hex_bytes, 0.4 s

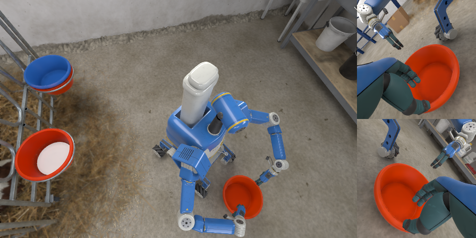R 479 1407 -1, 0 100 0, 69 0 73, 44, tips 15 17 124, 21 76 125, 4 76 125. L 692 1406 220, -1 100 0, 69 1 72, 44, tips 15 -17 124, 21 -76 125, 4 -76 126. Base. Camera 1640, 4 89 46, 100 -5 0

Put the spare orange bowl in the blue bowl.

7B07F49F08008008008A88008008008008008008008008007B77F89ED7E88068038B0800800800800800800800800800800800800
